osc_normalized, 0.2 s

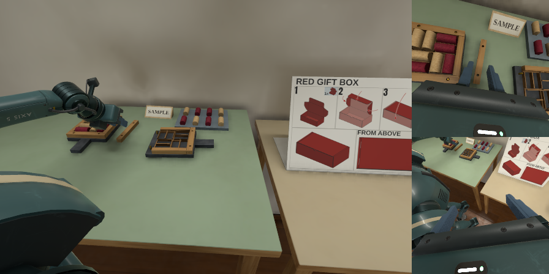R 249 -283 1215, 35 70 -62, 92 -37 10, 110. L 412 629 913, 63 29 -72, 43 -90 1, 32. Base. Head 34 34. Camera 102 50 1248, 68 47 -56, 57 -82 0

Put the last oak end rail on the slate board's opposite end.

[0.000, 0.000, 0.000, 0.000, 0.000, 0.000, -1.00, 0.019, 0.007, -0.016, 0.002, 0.010, -0.007, 0.42, 0.000, 0.000, 0.000, 0.000, 0.000]
